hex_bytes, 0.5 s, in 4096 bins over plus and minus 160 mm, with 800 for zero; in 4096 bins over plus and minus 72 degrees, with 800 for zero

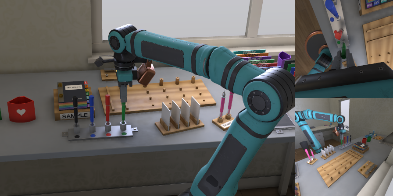R -55 902 1471, -1 100 0, -15 0 99, 14. Camera 1047, 2 52 85, 100 -3 0

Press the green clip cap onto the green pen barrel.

7F77FC7AE8027FB7FFC60
